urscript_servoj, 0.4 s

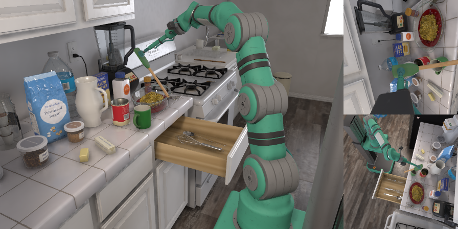R joints 46 23 1 70 33 68 1, 709 -384 1270, 82 10 -56, -56 -7 -83, 0. Torso joints 527. Camera 1 684 1553, 42 -81 -42, -89 -45 -2
servoj([0.8023, 0.3968, 0.0187, 1.2250, 0.5747, 1.1785, 0.0187])
rq_move(255)
set_torso([0.527])

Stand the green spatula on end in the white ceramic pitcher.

servoj([0.6962, 0.4876, -0.0544, 1.0340, 0.5051, 1.2192, 0.1874])
